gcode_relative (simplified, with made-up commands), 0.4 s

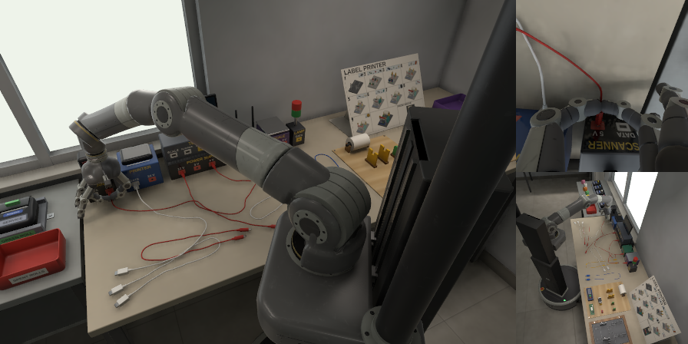R 782 -237 33, 7 3 -100, 72 69 7, 0, tips 0 -13 159, 30 99 174, 0 7 161, -30 100 174. Base. Camera 72 447 816, 20 -75 -63, -97 -24 -2

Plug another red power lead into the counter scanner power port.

G91 G1 X5.6 Y-5.7 Z2.6
M100 (thumb) 0.0 0.9 -0.8
M100 (index) 0.0 -1.6 1.4
M100 (middle) 0.0 -1.0 -1.0
M100 (ring) 0.0 -3.3 1.7
M100 (base) -0.1 0.0 0.0
